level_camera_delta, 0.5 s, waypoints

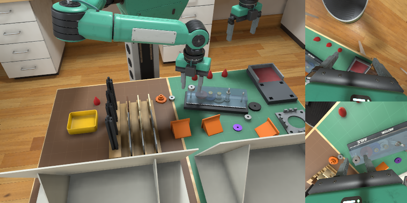R 114 594 710, 0 100 0, 94 0 -35, 48. L 339 520 944, 0 100 0, 90 0 43, 110. Camera 673, -3 68 73, 100 5 0

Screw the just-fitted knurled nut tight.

R500500500500370500500 L500500500500500500500
